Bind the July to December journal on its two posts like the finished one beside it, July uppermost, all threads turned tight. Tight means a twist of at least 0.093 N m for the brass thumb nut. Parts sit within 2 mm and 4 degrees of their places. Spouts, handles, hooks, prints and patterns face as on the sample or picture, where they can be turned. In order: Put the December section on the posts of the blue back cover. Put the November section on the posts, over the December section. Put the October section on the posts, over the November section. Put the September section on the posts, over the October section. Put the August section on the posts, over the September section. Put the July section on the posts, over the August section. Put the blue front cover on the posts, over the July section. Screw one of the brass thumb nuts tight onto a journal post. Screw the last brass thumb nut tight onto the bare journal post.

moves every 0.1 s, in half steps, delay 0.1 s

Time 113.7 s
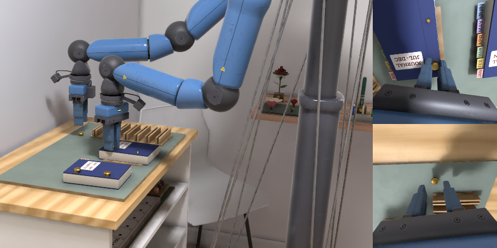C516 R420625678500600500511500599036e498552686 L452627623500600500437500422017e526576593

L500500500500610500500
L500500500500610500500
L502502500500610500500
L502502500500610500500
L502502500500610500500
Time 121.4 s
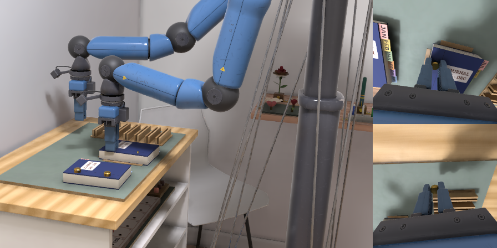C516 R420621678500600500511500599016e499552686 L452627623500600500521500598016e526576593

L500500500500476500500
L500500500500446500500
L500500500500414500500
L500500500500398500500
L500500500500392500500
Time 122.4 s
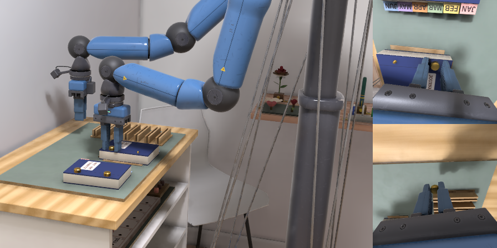C516 R420621678500600500511500599016e499552686 L452628623500600500403500524027e526576593

L500500500500426500473
L500500500500466500500
L500500500500508500500
L500498500500550500500
L500498500500580500500
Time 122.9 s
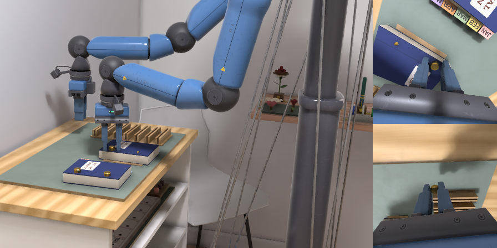C516 R420621678500600500511500599016e499552686 L452628623500600500400500492022e526576593

L500500500500596500500
L500500498500606500500
L502498498500610500500
L502498498500610500500
L502500498500610500500
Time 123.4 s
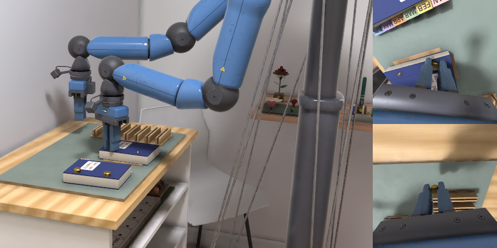C516 R420621678500600500511500599016e499552686 L452628624500600500435500576016e526576593

L502500498500606500500
L502498498500592500500
L502498498500572502500
L502498498500540500500
L500500498500514500500
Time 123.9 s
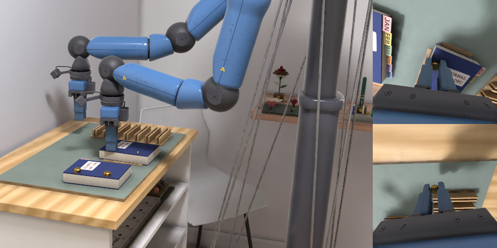C516 R420622678500600500511500599016e499552686 L452628624500600500510500600016e526576593

hold
hold
L502500498498502500507
hold
hold
L500498498500504500500
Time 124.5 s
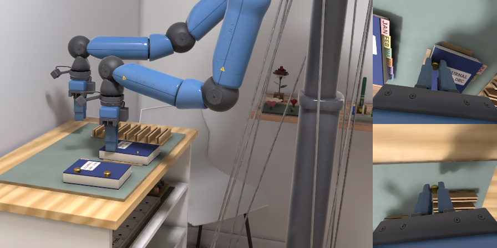C516 R420621678500600500511500599016e499552686 L452628624500600500512500599016e526576593

L500498498500512500500
L502498498500518500500
hold
hold
L502500498500502500500
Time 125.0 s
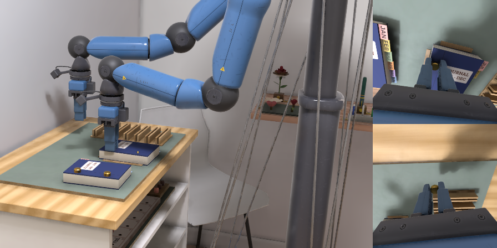C516 R420621678500600500511500599016e499552686 L452628624500600500521499598017e526576593

hold
hold
L502500498498500500514
hold
hold
hold
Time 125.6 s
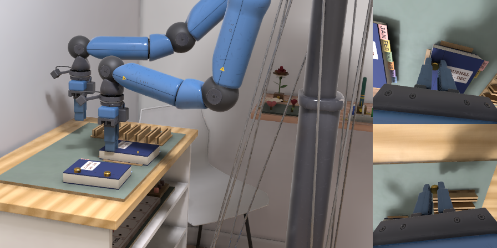C516 R420621678500600500511500599016e499552686 L452628623500600500521500598024e526576593

L500498500
hold
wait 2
R513498487500496500500 L500484500
R526498472500492500500 L500468498
R537498459500488500500 L497462486500492500500
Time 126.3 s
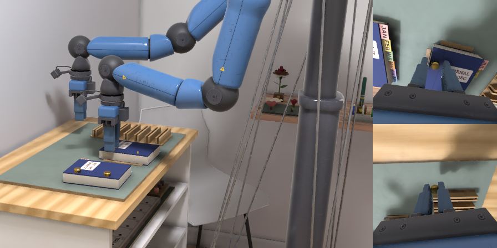C516 R421621677500600500510500600016e500553686 L452626623500600500521500598030e526576593

R544498449500486500500 L494464473500484500500
R551498442500484500500 L491468463500476500500
R557498434500482498500 L488472453500472500500
R562498429500480498500 L486478447500468500500
R566498425500478500500 L484482443500464500500
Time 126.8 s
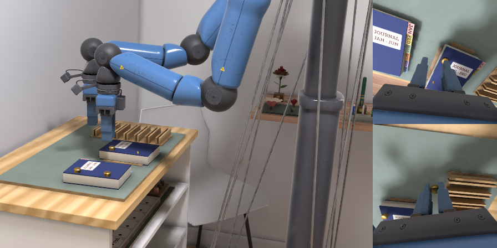C516 R433621663500600500496500600016e511562681 L450617615500600500505500600030e525576592

R568498421500478500500 L483486438500462500500
R568498421500478498500 L483488434498464500500
R568496421500478498500 L483492432498464500500
R566496421498476500500 L483496432500462500500
R562498427498478500500 L483500434500462500500
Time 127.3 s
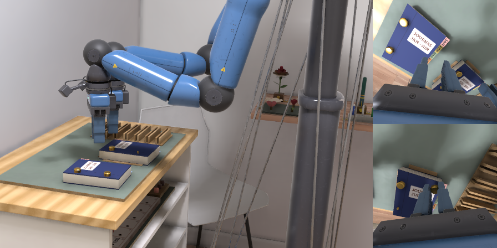C516 R452620641500600501475499597016e524568675 L446613598500600500470500595030e522575589

R560498430500480498500 L481500434498464500500
R555500438500482498500 L481502436498466500500
R546498445500484500500 L483502440500468500500
R536498455498488500500 L486504445500472500500
R527500466498492500500 L488504451498476502500
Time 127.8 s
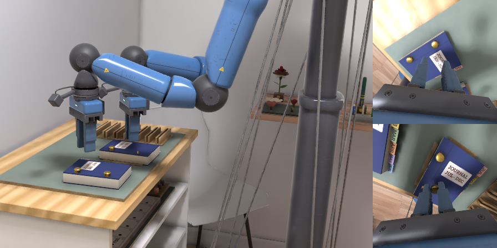C516 R468620623500600501457499590016e532570670 L441614580501600501440500580030e518574585

R515504483500496500500 L489504461498480502500
R506506496 L492504471500486500500
L495502484500492500500
hold
R500500500
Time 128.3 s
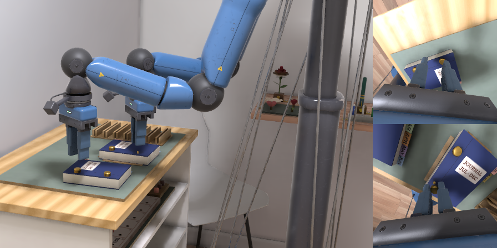C516 R472621618500600501454499589016e533570669 L438615570500600500427500569030e515573582

R500500500
L502500500
hold
R500502500
R500508500
R500512498
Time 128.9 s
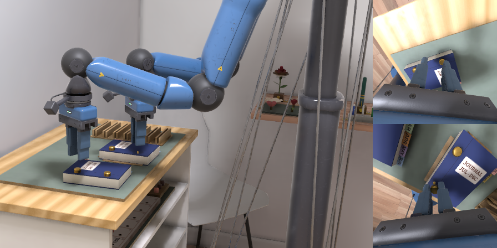C516 R471621618500600501454499589016e533570669 L438615570500600500427500569030e515573582

R500514498
R498512498
R500512500
R500508500
R500508500
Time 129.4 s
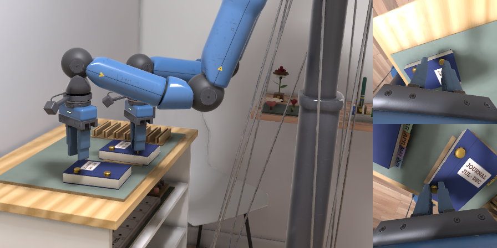C516 R471625618500600501454499589016e533570669 L438615570500600500427500569030e515573582

R500506500
R500504500
R498502500498504502500
R500502500500514500500
R500500500500538500500
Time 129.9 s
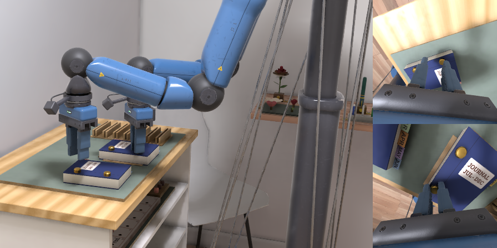C516 R471626618500600500455500589016e533570669 L438615570500600500427500569030e515573582

R500500500500572500500
R500500500500596500500
R500500500500606500500
R500500500500608500500
R500498500500608500500
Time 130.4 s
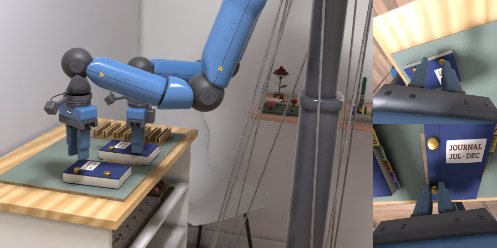C516 R471626618499600500523500597016e533570669 L438615570500600500427500569030e515573582

R500498500500610500500
R500498500500610500500
R500498500500610500500
R500498498500610500500
R500498498500610500500
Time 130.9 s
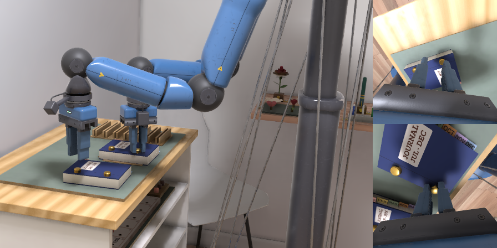C516 R471626618500600501596500530016e533570669 L438615570500600500427500569030e515573582

R500498498500610500500
R500498500498610500500
R500498500498610502500
R500498498500608502500
R500500498500610500500
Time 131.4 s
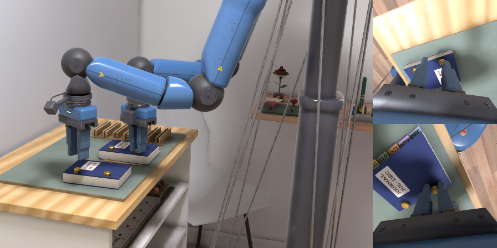C516 R471626618500600500573500432016e533570669 L438615570500600500427500569030e515573582

R500500500500610500500
R500498500500610502500
R500498500500610502500
R500498500500608500500
R500498500500608500500
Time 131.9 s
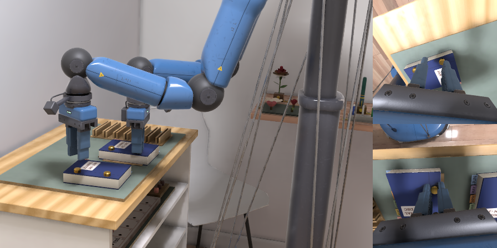C516 R471626618500600500478500403016e533570669 L438615570500600500427500569030e515573582

R500498500500610502500
R500498500502610502500
R500498500502610500500
R500498500500610500500
R500498500500610502500
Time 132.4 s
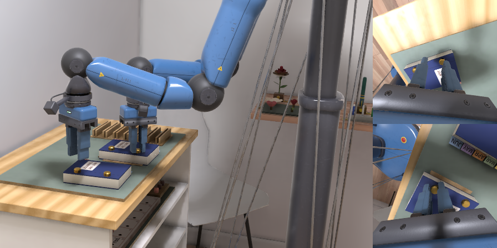C516 R471627618501600500405501470016e533570669 L438615570500600500427500569030e515573582

R500498500500604502500
R500498500500594500500
R500498500500568500500
R502498500502532500500
hold
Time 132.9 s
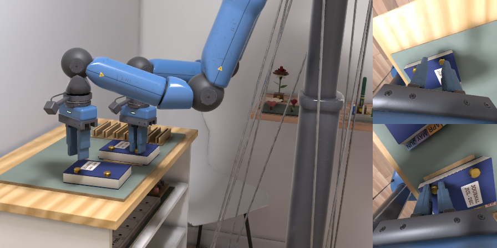C516 R471626618500600500416500555016e533570669 L438615570500600500427500569030e515573582

hold
R500498500
R500498500500494500511
R500498500500486500500
R500498500500462500500
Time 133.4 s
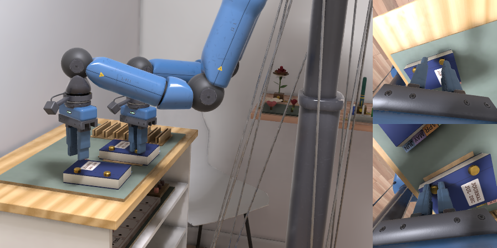C516 R471627618500600500417500555016e533570669 L438615570500600500427500569030e515573582

R500498500500428500500
R500498500500404500500
R500500500500394500500
R502500500500392500500
R502500500500392500500
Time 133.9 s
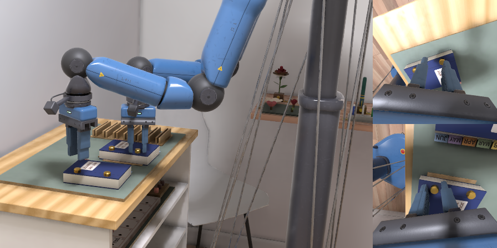C516 R471626618500600500402500480027e533570669 L438615570500600500427500569030e515573582

R500500502500390500500
R500500502500390500500
R500500500500390500500
R500500500500390500500
R500498500500392500500
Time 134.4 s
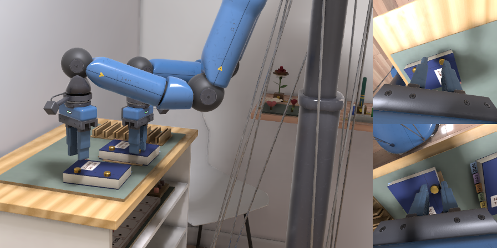C516 R471626618500600500468500405027e533570669 L438615570500600500427500569030e515573582

R502498500500390500500
R502500500500390500500
R500500500500392500500
R500500500500392500500
R500500500500390500500
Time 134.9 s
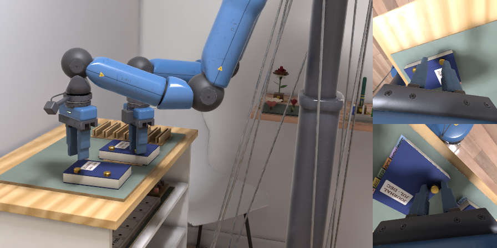C516 R471626618500600500566500424027e533570669 L438615570500600500427500569030e515573582

R500500500502390500500
R500500500502390500500
R500498500500390500500
R500498500500390500500
R502500500500390500500
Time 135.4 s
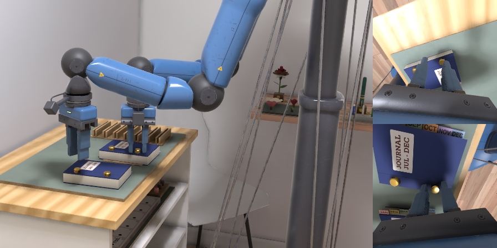C516 R471626618500600500598500519027e533570669 L438615570500600500427500569030e515573582

R502500500500390500500
R500500500500390500500
R500500500500390500500
R500498500500390500500
R500498500500390500500
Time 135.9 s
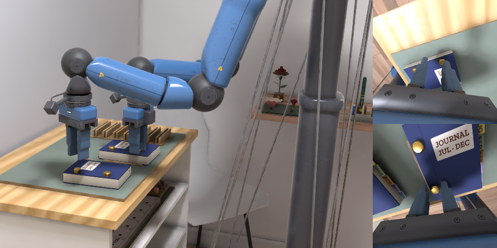C516 R471626618500600500532500595027e533570669 L438615570500600500427500569030e515573582

R500500500500398500500
R500500500500406500500
R500500500500436500473
R500500500500482500500
R502500500500532500500
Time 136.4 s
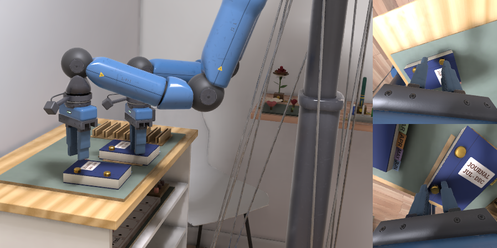C516 R471626618500600500457500590026e533570669 L438615570500600500427500569030e515573582

R502498500500572500500
R500498500500596500500
R500498500500606500500
R500498500500610500500
R500498500500610500500
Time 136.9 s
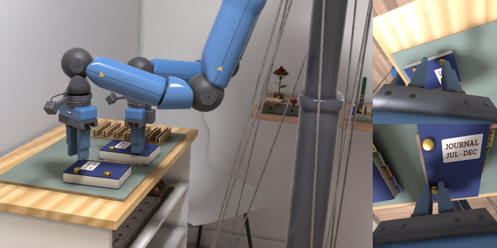C516 R471627618500600500532500595016e533570669 L438615570500600500427500569030e515573582

R500498500500610500500
R500498498500610500500
R500498498500608500500
R500500498500610500500
R498500498500610502500
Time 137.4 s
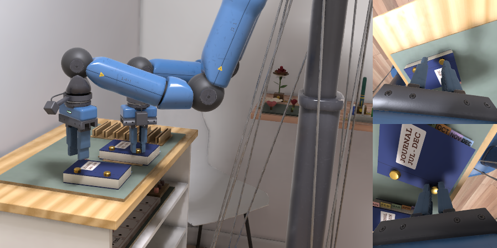C516 R472627618500600500598500519016e533570669 L438615570500600500427500569030e515573582

R498500498500608502500
R498500498500610500500
R498500498500610502500
R498500500500610502500
R498500500500610502500
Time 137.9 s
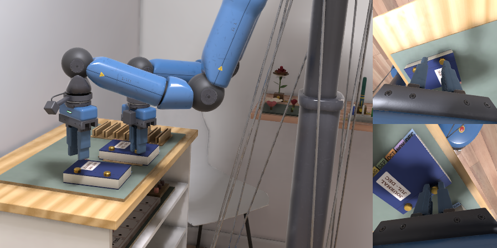C516 R472627618500600501566500425016e533570669 L438615570500600500427500569030e515573582

R498500500500608502500
R498500500500610500500
R498500500500610500500
R498500500500610500500
R500500500500610500500
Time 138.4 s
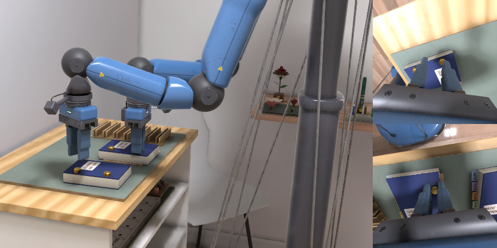C516 R471627618500600500468500405016e533570669 L438615570500600500427500569030e515573582

R500500500500610500500
R500500500500610500500
R500500500502610500500
R500500502502610500500
R500500502500610500500
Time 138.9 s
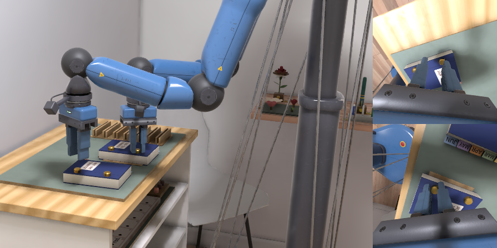C516 R471627618500600500402500480016e533570669 L438615570500600500427500569030e515573582

R500500502500604500500
R502500502500594500500
R502500500500568500500
R500500500500532500500
hold
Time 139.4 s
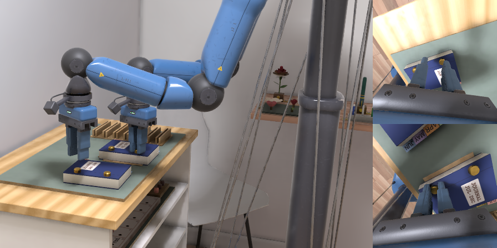C516 R471627618500600500418500557016e533570669 L438615570500600500427500569030e515573582

hold
R500500500500490500511
R500500500500474500500
R500500500500444500500
R500500500500414500500
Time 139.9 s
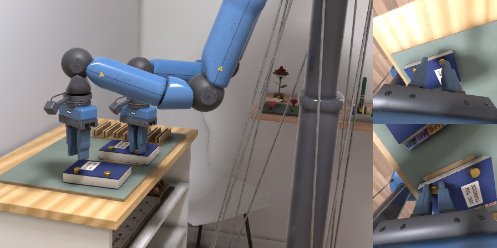C516 R471627618500600500411500545024e533570669 L438615570500600500427500569030e515573582

R500498500500398500500
R502498500500392500500
R502500500500390500500
R500500500500390500500
R500500500500390500500
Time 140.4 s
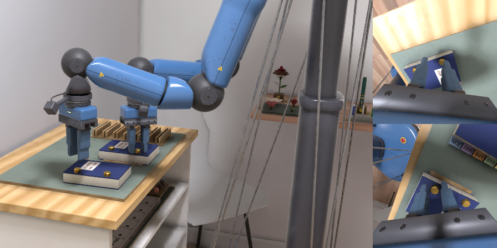C516 R471627618500600500413500451027e533570669 L438615570500600500427500569030e515573582

R500500500500390500500
R500500500502392500500
R500498500502390500500
R500498500500390500500
R500500500500390500500
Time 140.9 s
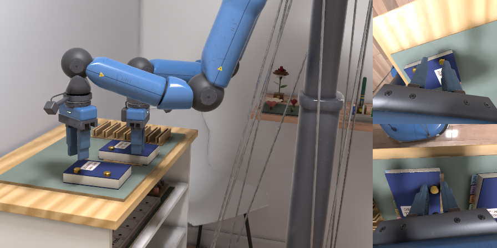C516 R471627618500600500499500400027e533570669 L438615570500600500427500569030e515573582

R502500500500390498500
R502500500500392498500
R500498500500392500500
R500500500500390500500
R500500500500390500500
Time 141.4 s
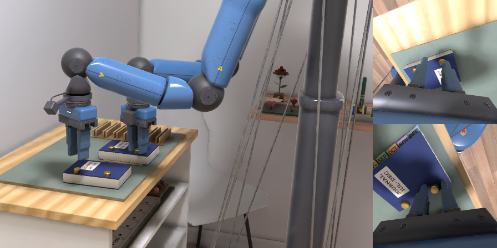C516 R471627618500600500586500448027e533570669 L438615570500600500427500569030e515573582

R500500500500390500500
R500498500500390500500
R500498500500390500500
R500500500500390500500
R500500500500390500500
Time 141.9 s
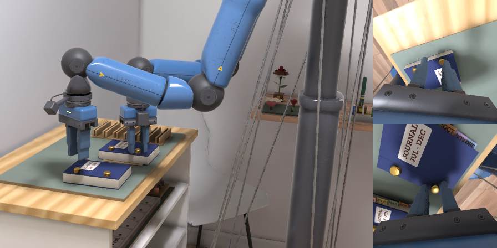C516 R471627618500600500587500549027e533570669 L438615570500600500427500569030e515573582

R500500500500392500500
R500498500500392500500
R502498500500390500500
R502500500500390500500
R500500500500400500500
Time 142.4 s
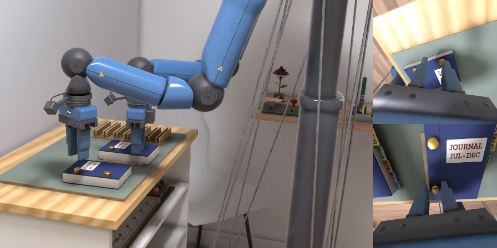C516 R471627618500600500502500600027e533570669 L438615570500600500427500569030e515573582

R500500500500418500473
R500500500500460500500
R500500500500506500500
R500498500500552500500
R500498500500586500500
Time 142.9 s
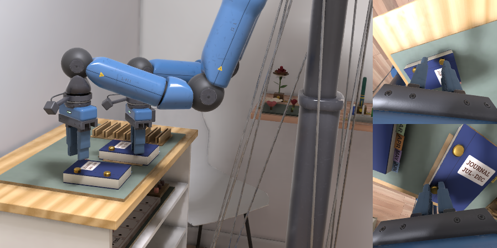C516 R471627618500600501466499594016e533570669 L438615570500600500427500569030e515573582

R500498500500602500500
R500498500500608500500
R500498500500610500500
R500498500500610502500
R500498500500610502500
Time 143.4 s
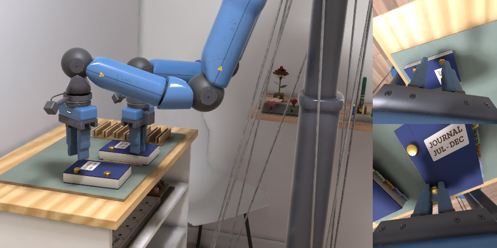C516 R471627618500600500560499580016e533570669 L438615570500600500427500569030e515573582

R500500500500610500500
R500500498500610500500
R500500498500610502500
R500500498500610502500
R500500500500610502500
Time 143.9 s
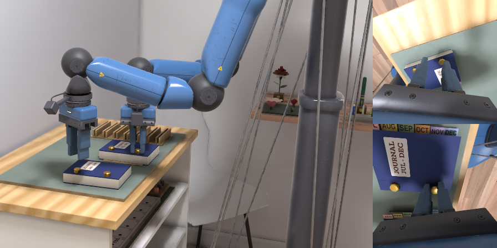C516 R471627618500600500599500488016e533570669 L438615570500600500427500569030e515573582

R500500500500608502500
R498500500500610500500
R498500500502610500500
R498500500502610502500
R500500500500610502500
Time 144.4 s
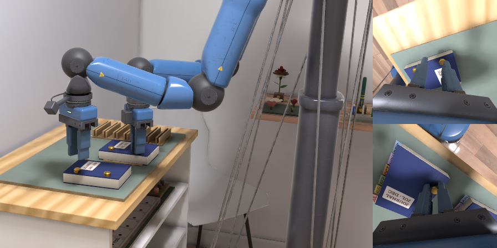C516 R471627618500600500539500408016e533570669 L438615570500600500427500569030e515573582

R500500500500610502500
R500500500500610500500
R500500500500608500500
R500500500500610500500
R500500500500610500500
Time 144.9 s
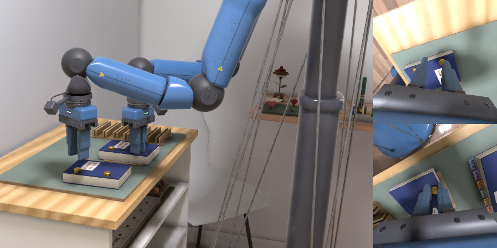C516 R471627618500600500440500420016e533570669 L438615570500600500427500569030e515573582

R500500500502610500500
R500500500500610500500
R500500502500610500500
R500500500500608500500
R500500500500598500500
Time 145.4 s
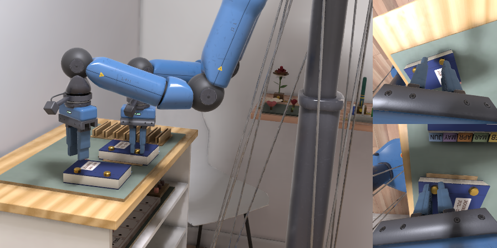C516 R471627618500600500401500511016e533570669 L438615570500600500427500569030e515573582

R502500500500584500500
R502500500500550500500
hold
hold
hold
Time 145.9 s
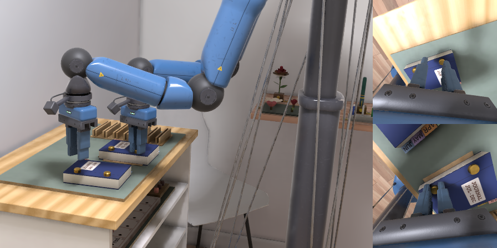C516 R471627618500600500418499558016e533570669 L438615570500600500427500569030e515573582

R502500500500490500511
R502500500500476498500
R502500500500444498500
R502500500500414500500
R500500500500398500500
